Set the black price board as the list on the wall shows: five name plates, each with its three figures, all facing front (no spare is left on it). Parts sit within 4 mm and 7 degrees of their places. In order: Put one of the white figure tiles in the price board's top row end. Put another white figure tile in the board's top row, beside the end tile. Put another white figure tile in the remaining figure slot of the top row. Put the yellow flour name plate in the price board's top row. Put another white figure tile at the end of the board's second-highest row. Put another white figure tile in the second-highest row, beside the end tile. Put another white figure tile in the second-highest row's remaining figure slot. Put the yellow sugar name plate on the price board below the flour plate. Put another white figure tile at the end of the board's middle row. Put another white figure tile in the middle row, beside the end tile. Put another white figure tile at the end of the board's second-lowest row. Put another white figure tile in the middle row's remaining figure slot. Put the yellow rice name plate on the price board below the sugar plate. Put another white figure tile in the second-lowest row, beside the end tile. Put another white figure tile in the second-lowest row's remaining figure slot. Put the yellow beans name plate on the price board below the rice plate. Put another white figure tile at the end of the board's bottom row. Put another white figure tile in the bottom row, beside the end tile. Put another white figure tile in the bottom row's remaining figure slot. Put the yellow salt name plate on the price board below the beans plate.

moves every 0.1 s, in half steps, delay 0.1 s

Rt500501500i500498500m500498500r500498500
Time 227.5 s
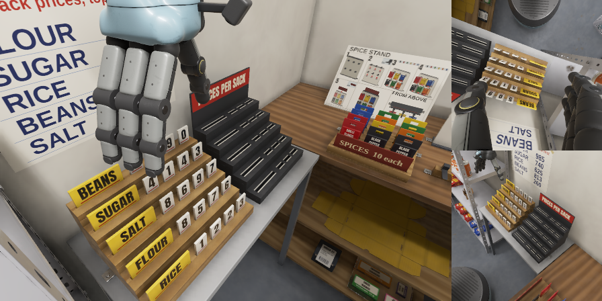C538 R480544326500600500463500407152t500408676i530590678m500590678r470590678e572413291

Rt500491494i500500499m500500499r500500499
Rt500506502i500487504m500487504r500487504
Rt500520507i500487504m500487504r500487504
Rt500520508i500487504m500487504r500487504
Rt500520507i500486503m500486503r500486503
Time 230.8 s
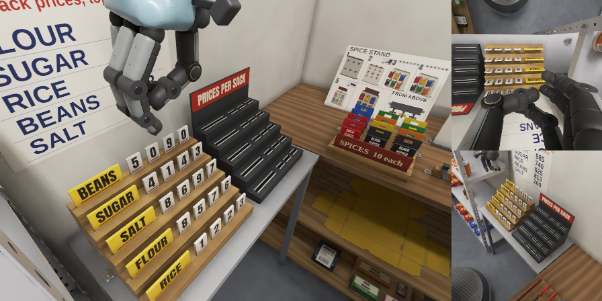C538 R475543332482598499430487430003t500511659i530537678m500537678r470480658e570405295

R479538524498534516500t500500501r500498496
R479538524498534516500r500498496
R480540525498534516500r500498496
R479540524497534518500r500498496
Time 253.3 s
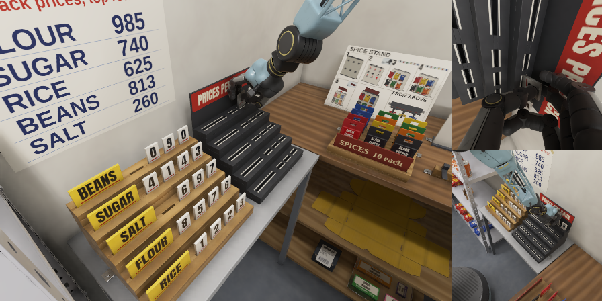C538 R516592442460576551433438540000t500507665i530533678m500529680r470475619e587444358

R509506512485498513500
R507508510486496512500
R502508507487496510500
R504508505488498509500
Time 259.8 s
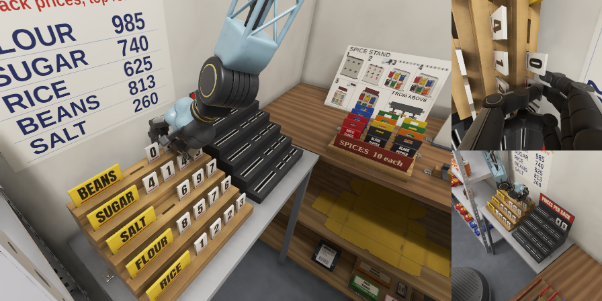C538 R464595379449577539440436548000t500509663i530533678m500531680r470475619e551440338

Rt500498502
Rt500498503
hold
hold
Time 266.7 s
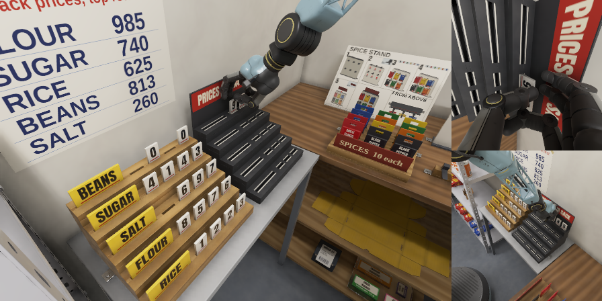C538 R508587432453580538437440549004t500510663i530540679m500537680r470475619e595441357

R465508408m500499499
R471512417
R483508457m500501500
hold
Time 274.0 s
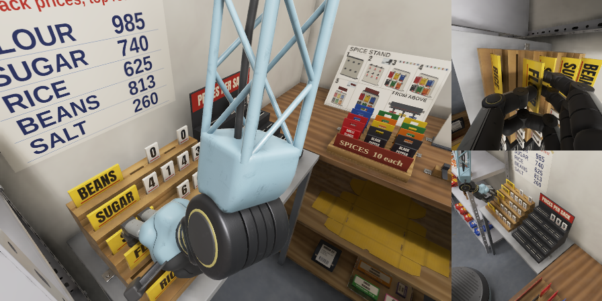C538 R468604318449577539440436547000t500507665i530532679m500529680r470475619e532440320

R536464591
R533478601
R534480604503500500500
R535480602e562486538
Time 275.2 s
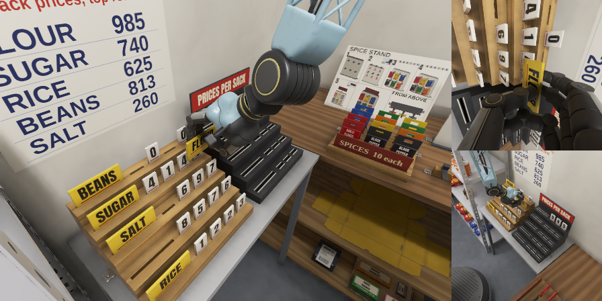C538 R489588381450575544440434545000t500507665i530532679m500529680r470475619e569430339

R535480602504500501500e557506531
R532484603e557512534
R529488600e552516535
R518500585e534522534
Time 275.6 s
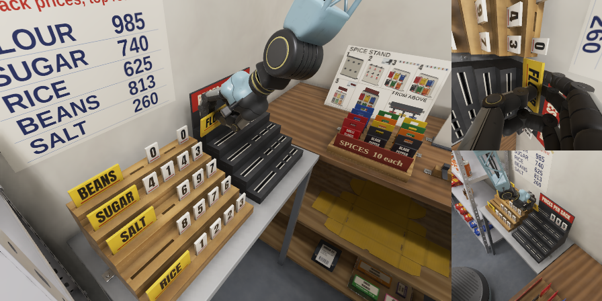C538 R497585403450574545440433543000t500507665i530532679m500529680r470475619e581432346

R506514565e517530533
R492524540e501532528
R488524519e491524518
R492512504e491512508
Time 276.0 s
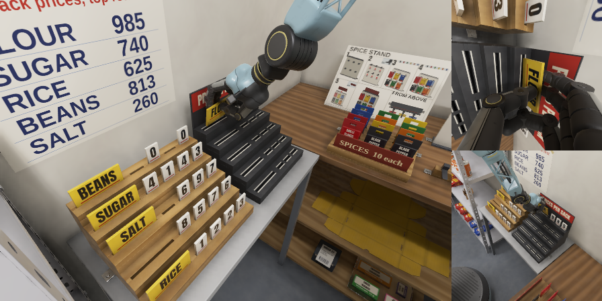C538 R497588415450574545440433543000t500507665i530532679m500529680r470475619e582438352

R497504500e496504502
Re498500499
hold
hold
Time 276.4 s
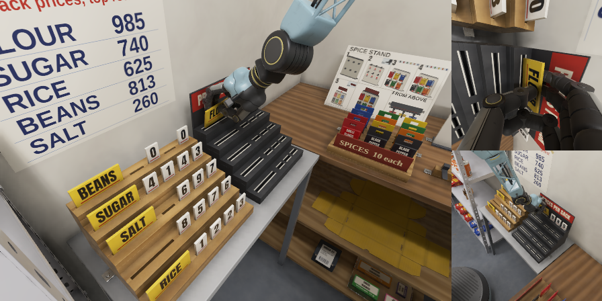C538 R497589415450574545440433543000t500507665i530532679m500529680r470475619e582439352

R496502502497500498500
R495504504496500495500
R492506504
R494508501498500499500
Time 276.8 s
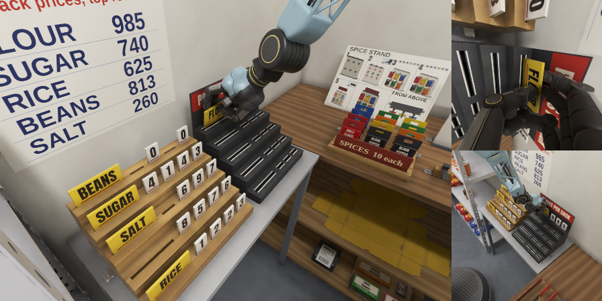C538 R495590416451576544439435544000t500507665i530532679m500529680r470475619e579439351

R497508500
R497508498
R496504495
R496502495
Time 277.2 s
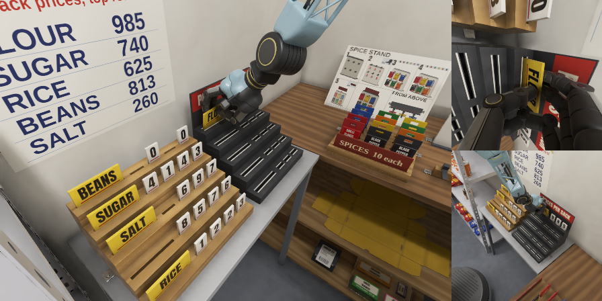C538 R495592415451576543439435545000t500507665i530532679m500529680r470475619e578440352

R498504499499498502500
R499508502495498504500
R501510506495500504500
R501510506496500505500
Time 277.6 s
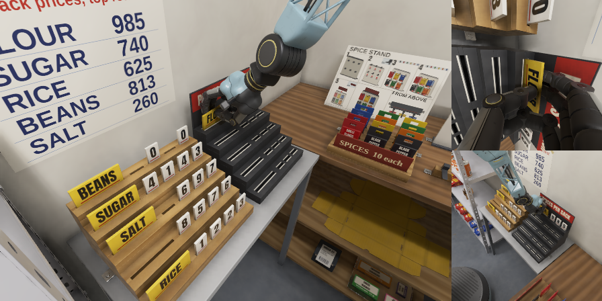C538 R495593416450576541439435546000t500507665i530532679m500529680r470475619e581442355

R499510502
R503508502498500503500
R500504500
R500502500
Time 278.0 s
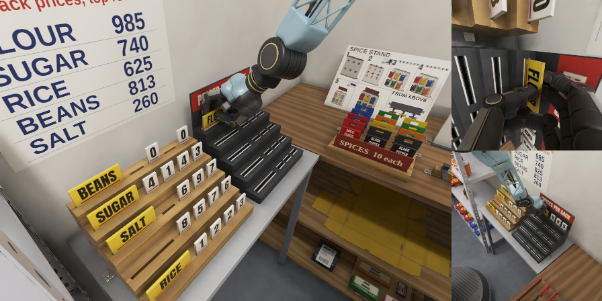C538 R495595416448576540441435547000t500507665i530532679m500529680r470475619e584445357

hold
hold
Rt500503497i500504500m500505500
Rt500504496
Rt500504495
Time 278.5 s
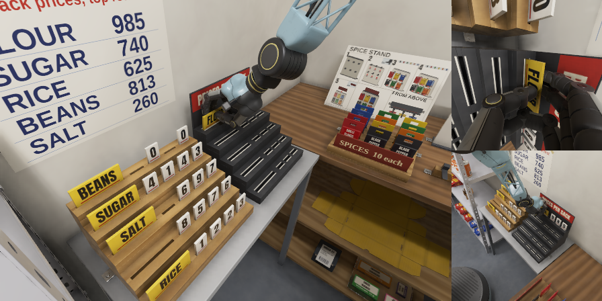C538 R495595416448576540441435547000t500508664i530534679m500531680r470475619e584445357

Rt500503496m500505500
Rt500500499m500503500
Rt500499501m500502499
hold
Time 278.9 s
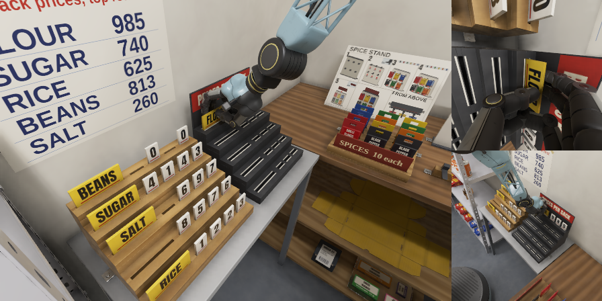C538 R495595416448576540441435547001t500511660i530536679m500536680r470475619e584445357

Rt500499502
Rm500501499
hold
hold
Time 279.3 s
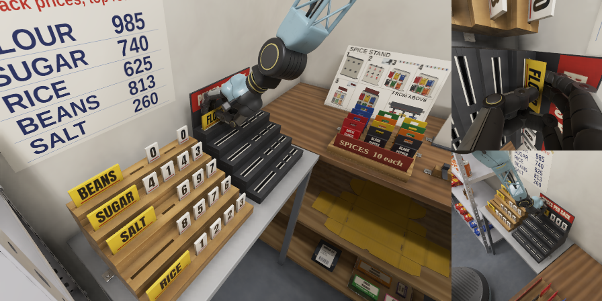C538 R495595416448576540441435547003t500510662i530536679m500536678r470475619e584445357

R500476500
R500456497
R501452478
R499466456
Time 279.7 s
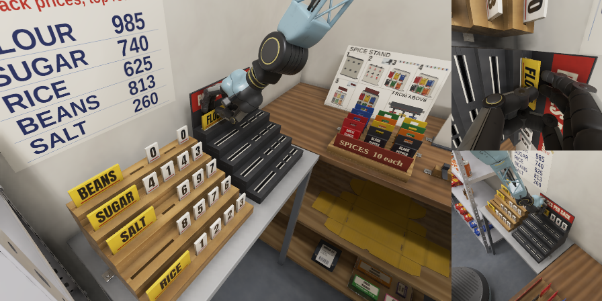C538 R495588414448576540441435547003t500510662i530536679m500536678r470475619e585440353

R474484435498500499500
R452498418e441478465
R436508413e425486463
R435512417500500497500e421492459
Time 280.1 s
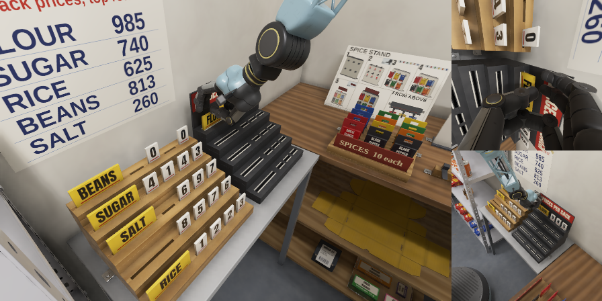C538 R488586401448576540441435547003t500510662i530536679m500536678r470475619e575434346

R438512432e425496463
R445508450e439500471
R459508478e458506483
R472506501e474510495
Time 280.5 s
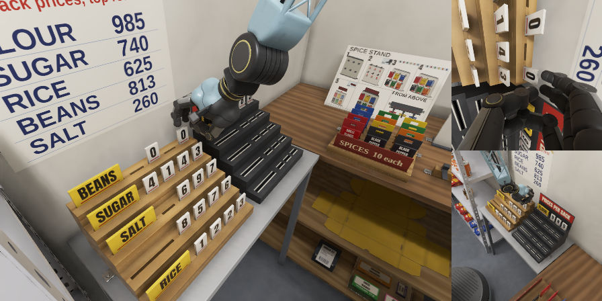C538 R476589388449577539440436547003t500510662i530536679m500536678r470475619e562435340

R485502506e489506501
Re499502502
hold
R500500500
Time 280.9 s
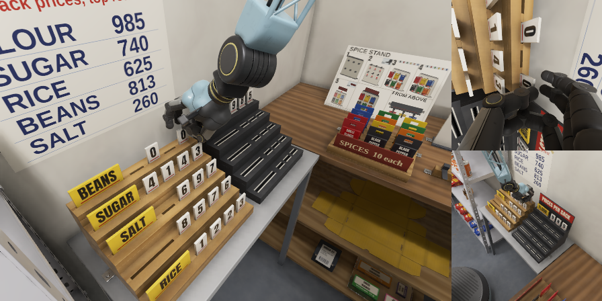C538 R473589389449577539440436547003t500510662i530536679m500536678r470475619e561436340

Ri500505500
Ri500506500
Ri500506500
Ri500506500
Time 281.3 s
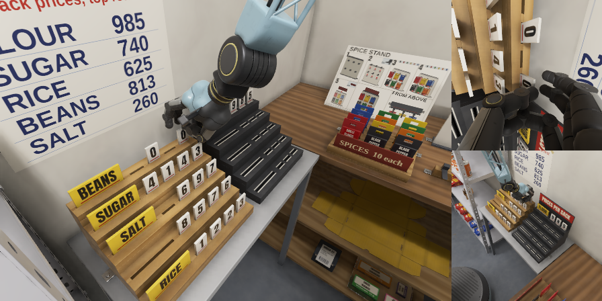C538 R473589389449577539440436547003t500510662i530541678m500536678r470475619e561436340

Ri500506500
Ri500506500
Ri500506500
hold
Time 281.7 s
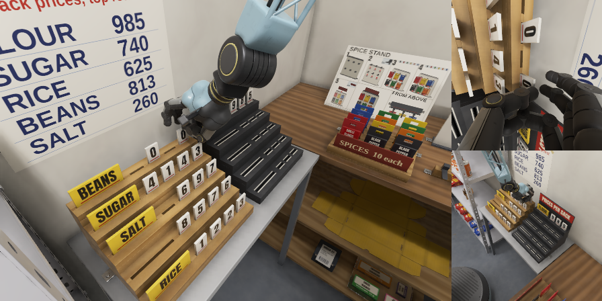C538 R473590389449577539440436547003t500510662i530547678m500536678r470475619e561436340

hold
hold
R503510500
R503518500
R502522501
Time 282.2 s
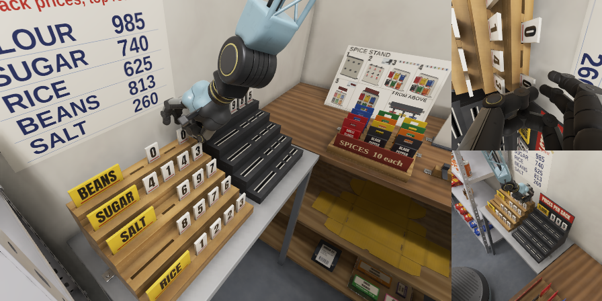C538 R473591389449577539440436547003t500510662i530550678m500536678r470475619e560437341

R500520500
R497516500
R495512504
hold
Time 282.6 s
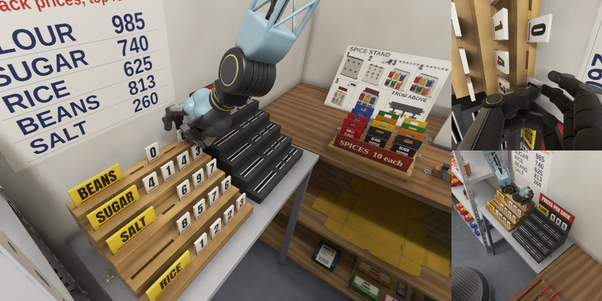C538 R473595389449577539440436547003t500510662i530550678m500536678r470475619e559440343

R500502500
hold
hold
Rm500495501
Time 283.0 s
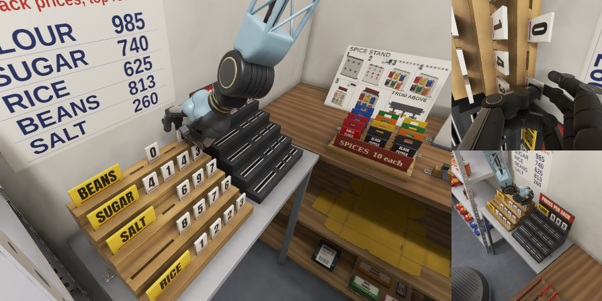C538 R473595389449577539440436547003t500510662i530550678m500536678r470475619e559440343

Rm500497501
Rm500497501
Rm500496501
Rm500495500
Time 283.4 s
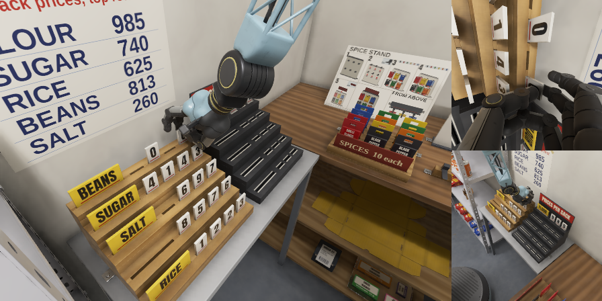C538 R473595389449577539440436547000t500510662i530550678m500532679r470475619e559440343

Rm500495500
Rt500499501m500494499
Rt500498502m500494499
Rt500497503
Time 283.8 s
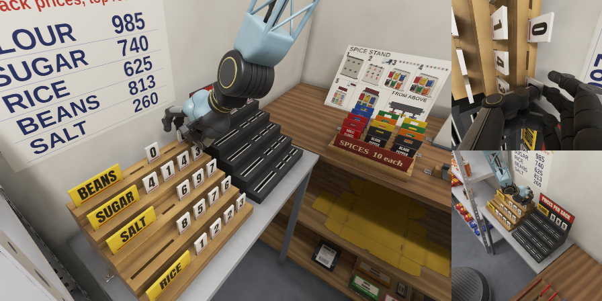C538 R473595389449577539440436547000t500509663i530550678m500530679r470475619e559440343

Rt500497503
Rt500497503
Rt500498502
R500498500
R500486500
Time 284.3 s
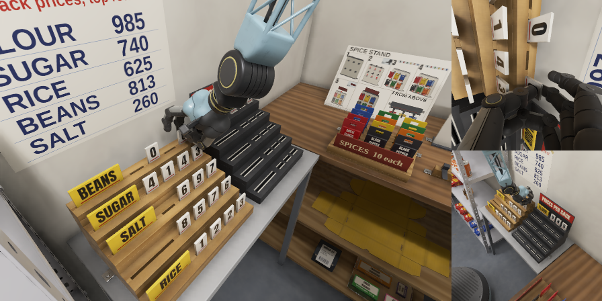C538 R473595389449577539440436547000t500507665i530550678m500529679r470475619e559440343

R500468500
R505448496
R516436495
R538434509
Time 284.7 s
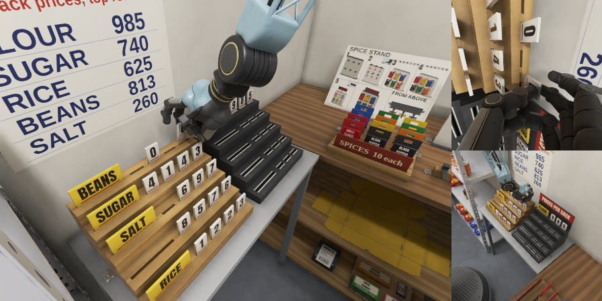C538 R474585389449577540440436547000t500506666i530550678m500529679r470475619e562432338

R559446528
R571474552501500498500
R573504566501500496500
R572524570502500494500
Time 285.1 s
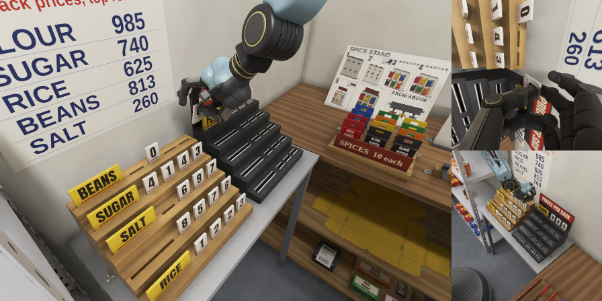C538 R488579398451577540439436547000t500506666i530550678m500529679r470475619e575428339

R574526572505500494500
R573524572509502492500
R572524571510502490500
R570526569509502489500
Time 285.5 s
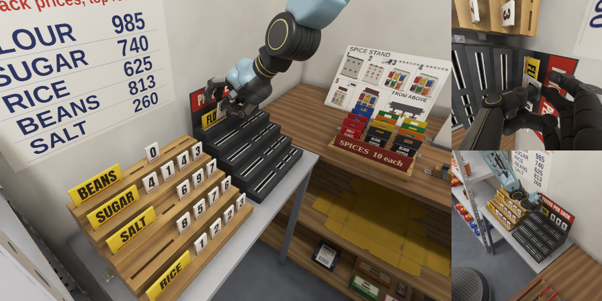C538 R504585413455578544435438544000t500506666i530550678m500529679r470475619e581432346

R574526572507502490500
R573526572507502490500
R573526569506502492500
R572524571506500495500
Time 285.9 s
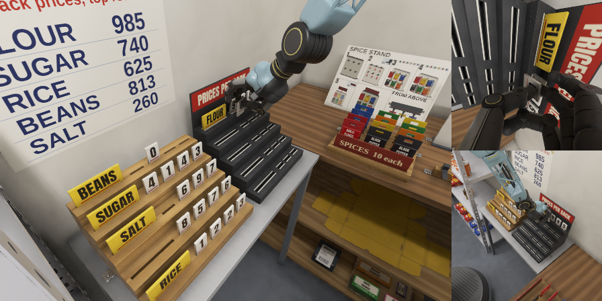C538 R521591430461578549431440542000t500506666i530550678m500529679r470475619e586437351

R573524569505500496500
R564522562
R549518548
R534516531
